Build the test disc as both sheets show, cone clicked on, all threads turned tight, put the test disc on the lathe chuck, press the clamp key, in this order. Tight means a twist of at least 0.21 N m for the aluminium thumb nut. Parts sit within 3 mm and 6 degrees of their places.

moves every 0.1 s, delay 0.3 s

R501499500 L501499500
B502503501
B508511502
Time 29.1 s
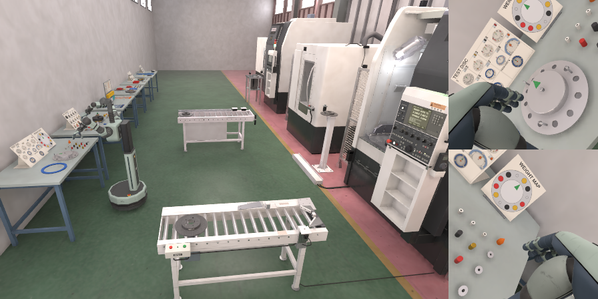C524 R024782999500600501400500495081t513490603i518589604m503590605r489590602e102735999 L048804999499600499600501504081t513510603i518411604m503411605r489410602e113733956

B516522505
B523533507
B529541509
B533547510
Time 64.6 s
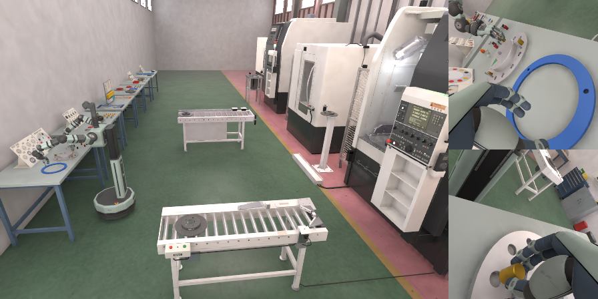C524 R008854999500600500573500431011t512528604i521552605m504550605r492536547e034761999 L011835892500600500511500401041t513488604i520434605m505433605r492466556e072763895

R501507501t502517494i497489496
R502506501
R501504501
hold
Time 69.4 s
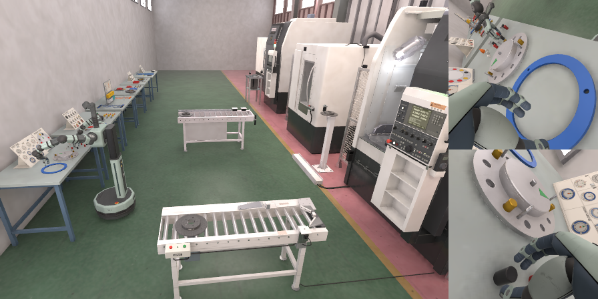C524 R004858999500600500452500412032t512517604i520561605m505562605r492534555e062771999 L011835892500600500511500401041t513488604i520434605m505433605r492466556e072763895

hold
hold
hold
hold
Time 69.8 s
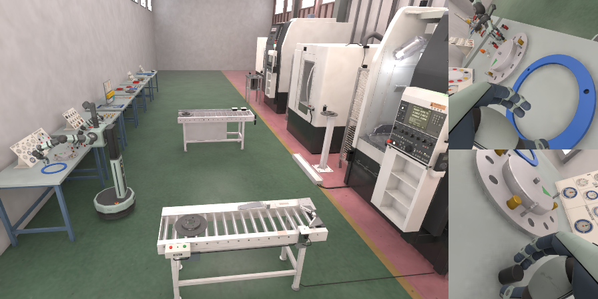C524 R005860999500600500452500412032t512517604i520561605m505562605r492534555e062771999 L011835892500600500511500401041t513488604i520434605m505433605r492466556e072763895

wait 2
R501500500t500504500i500496500m500496500
R501501500t500507500i500493500m500493500
Rt500510500i500490500m500490500
Rt500509500i500494500m500495500
Rt500503500i500494500m500495500
Ri500497499m500498499
Rt501508497i499494498m500495498r500500499
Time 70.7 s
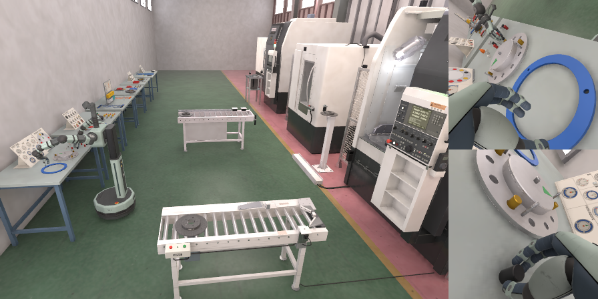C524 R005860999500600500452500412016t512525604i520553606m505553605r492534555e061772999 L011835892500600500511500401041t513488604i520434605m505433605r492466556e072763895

Rt502517494i498491496m500493496r500500497
R501496501t502519493m500493497
R501490501500499500500t502519494i498489497m500492497
R502481500500494500500t502518494r500500498
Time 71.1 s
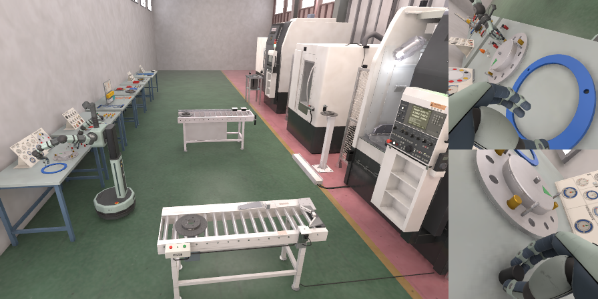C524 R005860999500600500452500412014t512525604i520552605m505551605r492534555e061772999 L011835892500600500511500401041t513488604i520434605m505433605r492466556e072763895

R502473499500487500500r500500498
R503465494500481500500i498489496r500500498e498486495
R506462485500478500500e494481490
R512471467500476500500r500500498e485479482
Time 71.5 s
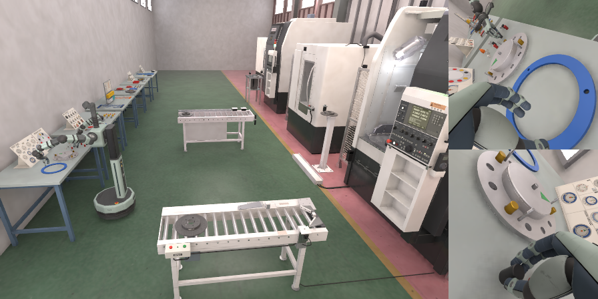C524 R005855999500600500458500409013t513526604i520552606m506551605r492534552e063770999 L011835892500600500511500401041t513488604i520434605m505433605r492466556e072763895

R519484450501475500500
R522494441501476500500
R522498440500476500500r500501499
R521503445499476500500
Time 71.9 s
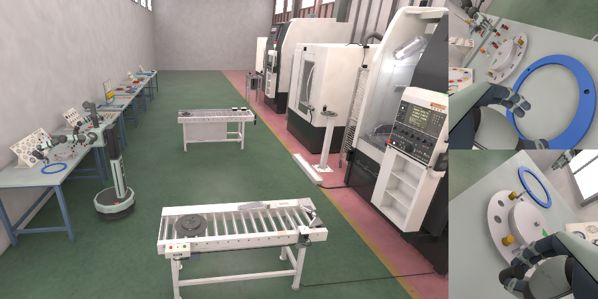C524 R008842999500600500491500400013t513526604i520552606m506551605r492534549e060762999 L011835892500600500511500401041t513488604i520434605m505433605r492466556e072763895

R518507454499476500500
R512516470499480500500r500501499
R506524485500485500500
R503523495500492500500
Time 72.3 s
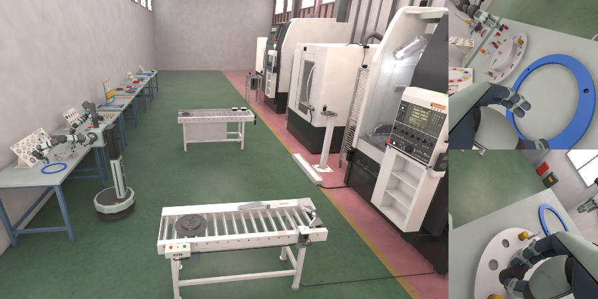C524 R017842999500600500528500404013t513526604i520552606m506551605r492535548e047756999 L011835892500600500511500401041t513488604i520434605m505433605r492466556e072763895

R501516500499497500500
R501508502
hold
hold
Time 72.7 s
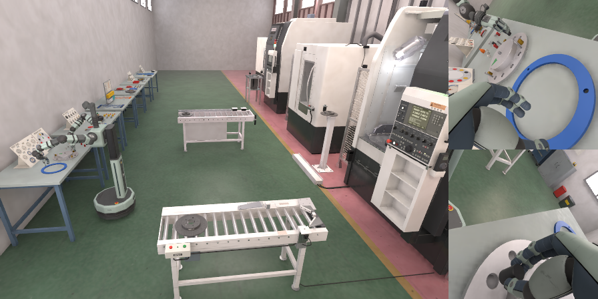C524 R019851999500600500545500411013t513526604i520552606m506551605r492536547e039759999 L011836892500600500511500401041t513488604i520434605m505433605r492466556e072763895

hold
R500504501e497507500
R500509501
R501511501
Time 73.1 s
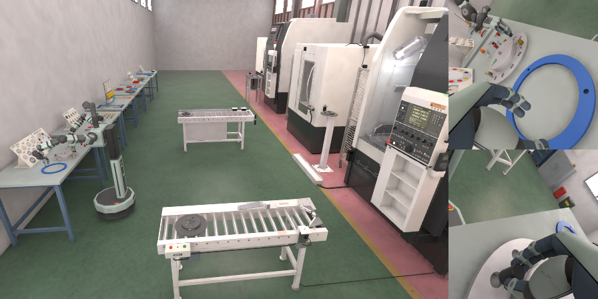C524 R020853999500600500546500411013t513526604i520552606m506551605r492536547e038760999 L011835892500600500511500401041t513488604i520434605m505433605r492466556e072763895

R501511501
R501509501
R501507501
hold
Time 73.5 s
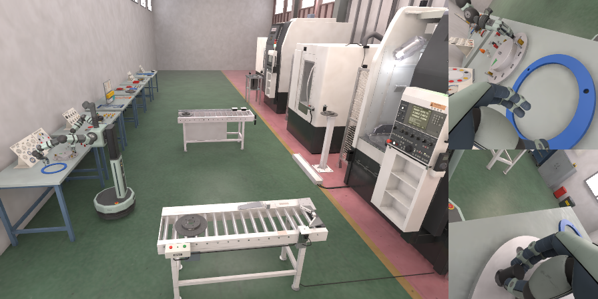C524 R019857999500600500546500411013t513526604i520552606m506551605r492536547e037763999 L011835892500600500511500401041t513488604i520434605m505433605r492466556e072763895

hold
hold
R501500501t501509497i499494498m499496498
Rt500501500i500499500m500499500
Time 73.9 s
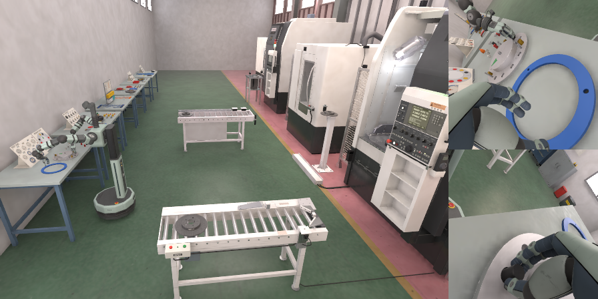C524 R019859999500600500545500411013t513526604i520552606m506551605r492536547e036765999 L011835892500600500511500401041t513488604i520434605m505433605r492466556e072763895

Rt500499500i500501500m500501500
hold
Rt500500499i500501500m500501500
Rt500499500i500501500m500501500
R501495501t500496500i500505500m500506500
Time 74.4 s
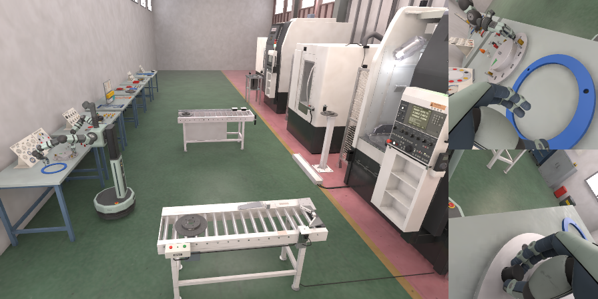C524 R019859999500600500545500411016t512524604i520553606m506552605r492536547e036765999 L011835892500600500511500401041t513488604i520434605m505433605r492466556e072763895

R501488501t500493500i500507499m500507500r500499504
R501479501t500495500i500505499r500498505
R500470502500501500500t500498500r500499506
R495463511500506500500r500499505
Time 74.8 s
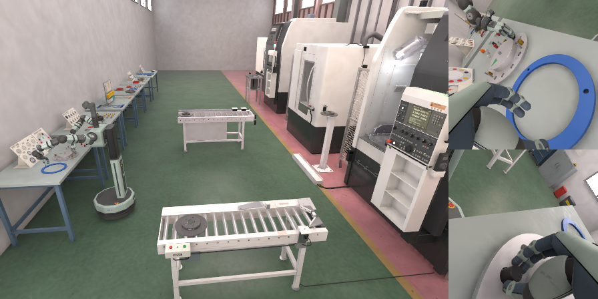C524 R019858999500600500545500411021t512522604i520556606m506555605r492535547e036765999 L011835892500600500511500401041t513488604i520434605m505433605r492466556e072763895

R489462522500511500500
R481475536500515500500
R474490547500518500500e518505529
R471498552500520500500
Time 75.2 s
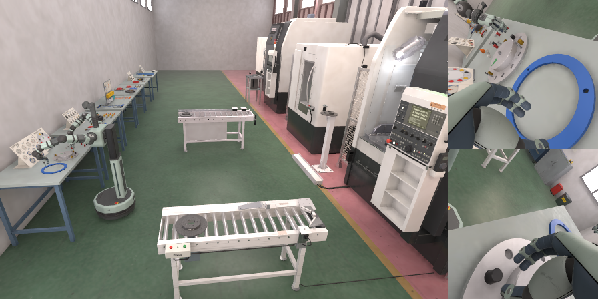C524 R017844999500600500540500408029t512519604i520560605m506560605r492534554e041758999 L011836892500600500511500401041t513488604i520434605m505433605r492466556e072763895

R471500552500521500500
R471499551500521500500
R471499550500520500500
R471500550500520500500
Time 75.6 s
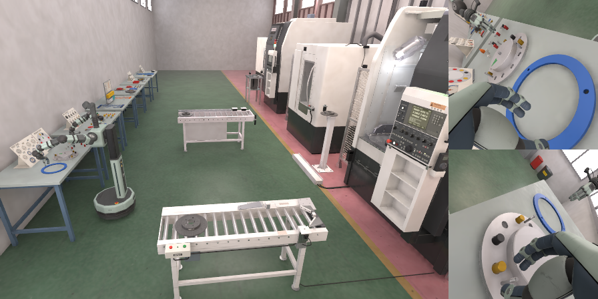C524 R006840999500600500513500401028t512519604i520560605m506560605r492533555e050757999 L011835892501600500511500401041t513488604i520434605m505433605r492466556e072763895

R472501550501520500500
R476504543501520500500
R482508533500520500500
R489512520500517501500
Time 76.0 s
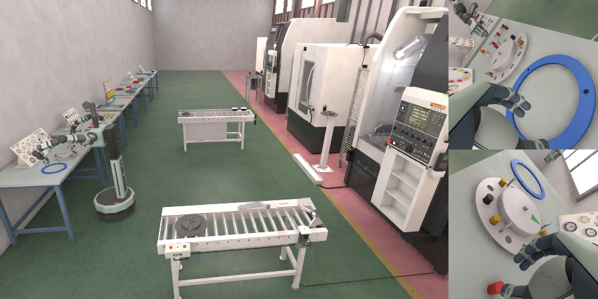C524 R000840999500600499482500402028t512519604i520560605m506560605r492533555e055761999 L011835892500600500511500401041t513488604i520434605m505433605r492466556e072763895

R496513508500513501500
R500508502500508501500
hold
hold
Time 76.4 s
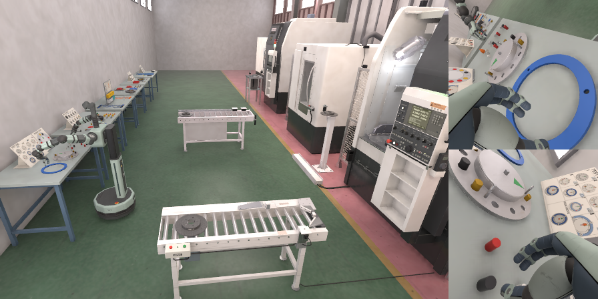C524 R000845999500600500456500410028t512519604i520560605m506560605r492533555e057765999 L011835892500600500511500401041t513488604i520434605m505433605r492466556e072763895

hold
R501508500t500498500i500502500m500502500
R501516500
R501520500e491513497
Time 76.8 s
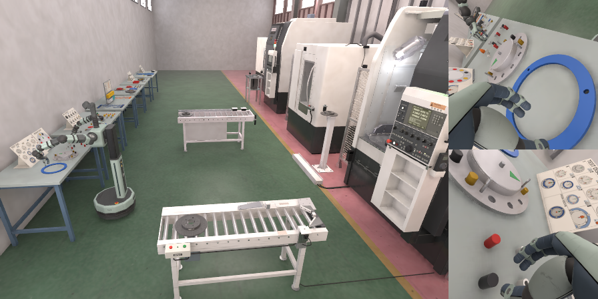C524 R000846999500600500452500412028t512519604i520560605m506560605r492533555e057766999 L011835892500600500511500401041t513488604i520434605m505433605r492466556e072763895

R500521500e492512497
R501520500500500500500e492510496
R501516500e493511497
R501510500
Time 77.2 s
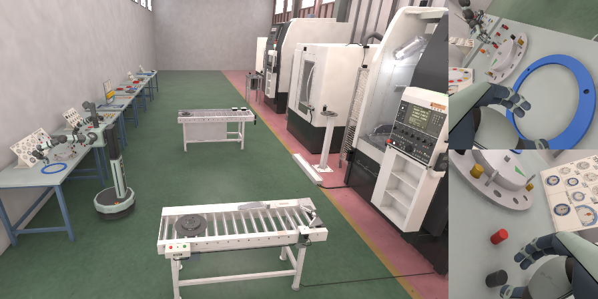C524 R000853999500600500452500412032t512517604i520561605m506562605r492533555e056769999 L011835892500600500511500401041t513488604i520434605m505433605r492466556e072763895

R501507500
hold
R501500500
hold
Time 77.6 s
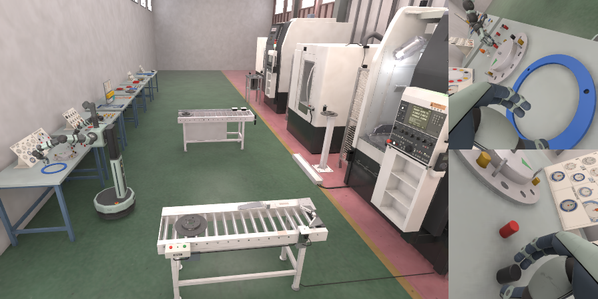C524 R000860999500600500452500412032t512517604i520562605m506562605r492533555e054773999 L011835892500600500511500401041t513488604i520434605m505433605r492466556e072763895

hold
R502500500t500504500i500498500m500496500
Rt500507500i500494500m500493500
R502500500t500510500i500491500m500490500
Rt500509500i500490500m500495500
Rt500503500i500496500m500494500
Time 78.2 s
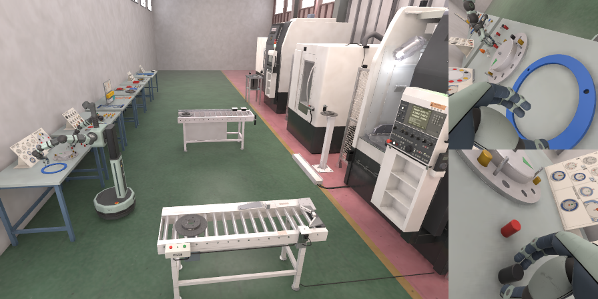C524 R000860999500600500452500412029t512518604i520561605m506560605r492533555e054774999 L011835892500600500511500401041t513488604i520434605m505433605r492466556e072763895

Rt500499500i500501500m500499500
R501500500t501507498i499498499m499495498
Rt502515495i499494498m499493497r500500498
R501496500m499494497
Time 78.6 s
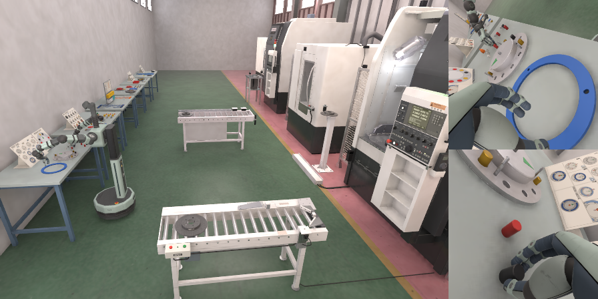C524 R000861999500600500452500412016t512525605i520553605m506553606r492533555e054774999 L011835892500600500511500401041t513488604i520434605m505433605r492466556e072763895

R501491500i499493498m500494497r500500497
R501483500
R502475499t501511497r500500498
R501466496t501512496i499492498m500494498r500500498
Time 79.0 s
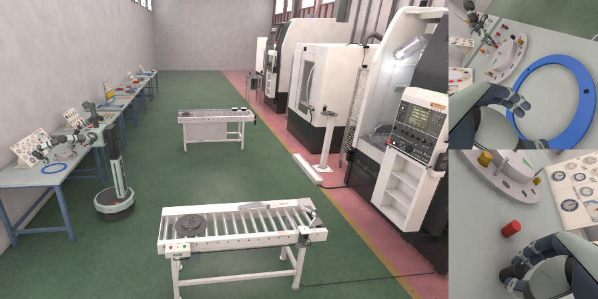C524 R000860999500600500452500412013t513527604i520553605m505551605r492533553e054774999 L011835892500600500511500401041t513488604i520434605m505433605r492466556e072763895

R499463489t501515495i498491497m500493497r500500498
R494470471501501500500t501517494i498490497m500492497r500500498
R489481455501502500500t501518494r500500498
R487491445500502499500r500501498
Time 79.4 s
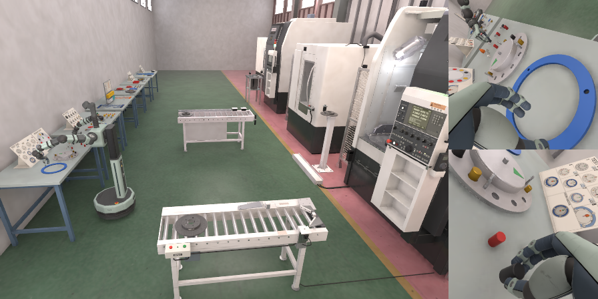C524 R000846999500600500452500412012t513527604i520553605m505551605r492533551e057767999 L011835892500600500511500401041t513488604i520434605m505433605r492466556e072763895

R487497443
R487499443500502500500e474502469
R487499444500502501500
R488499444500502501500t502517494r500501499
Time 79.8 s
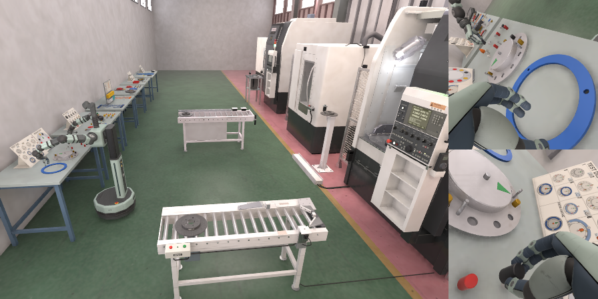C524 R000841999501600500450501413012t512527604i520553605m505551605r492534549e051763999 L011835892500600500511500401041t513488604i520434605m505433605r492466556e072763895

R488499444
R489503449499502500500
R490508457499502500500
R493516472
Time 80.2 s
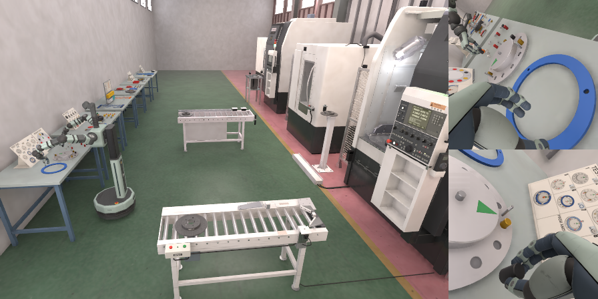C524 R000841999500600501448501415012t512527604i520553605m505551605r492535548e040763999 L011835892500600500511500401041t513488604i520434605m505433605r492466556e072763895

R497522487500501501500
R500520497
R501514501
R502507501
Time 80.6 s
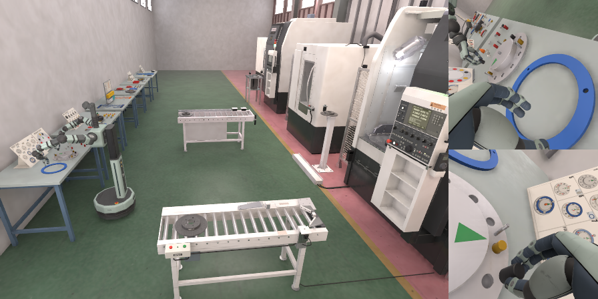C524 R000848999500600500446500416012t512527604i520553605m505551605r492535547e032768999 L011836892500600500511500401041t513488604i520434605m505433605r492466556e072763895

hold
R501499501
hold
R501500502
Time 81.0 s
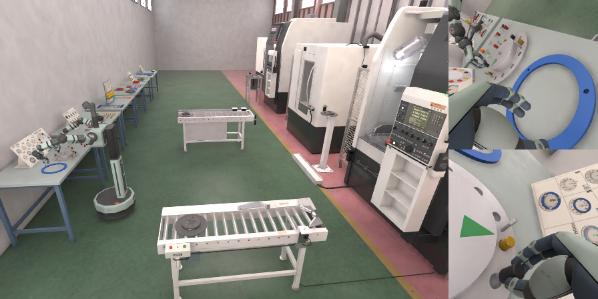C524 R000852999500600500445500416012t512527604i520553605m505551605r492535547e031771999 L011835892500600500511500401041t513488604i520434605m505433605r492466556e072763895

R501503503
R501505504
R501508503
R501510502
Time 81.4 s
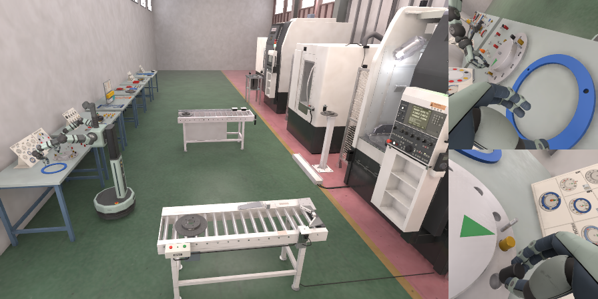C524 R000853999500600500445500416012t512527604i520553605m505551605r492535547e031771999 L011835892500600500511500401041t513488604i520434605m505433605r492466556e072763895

R501509501
R500507501
R501506501
R501504501
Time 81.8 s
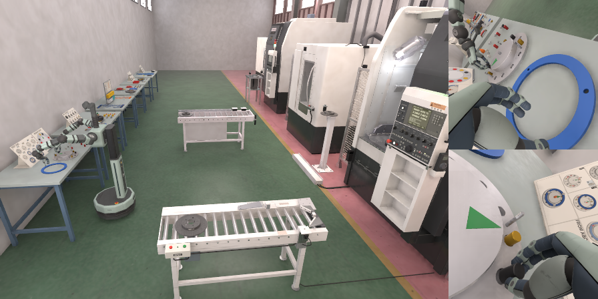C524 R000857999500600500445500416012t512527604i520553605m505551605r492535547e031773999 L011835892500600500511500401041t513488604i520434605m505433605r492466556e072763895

R501502501
hold
hold
hold
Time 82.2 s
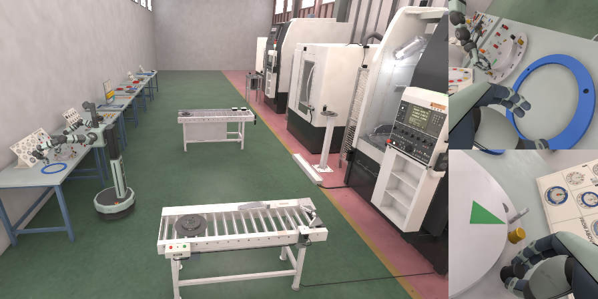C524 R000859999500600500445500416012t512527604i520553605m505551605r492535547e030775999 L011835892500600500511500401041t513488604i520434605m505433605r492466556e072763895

Rt500509497i499494498m500496498
R501500501t501500500i500499500m500499500
Rt500499500i500501500m500501500
hold
Rt500500499i500501500m500501500
R502498501i500501500m500502500
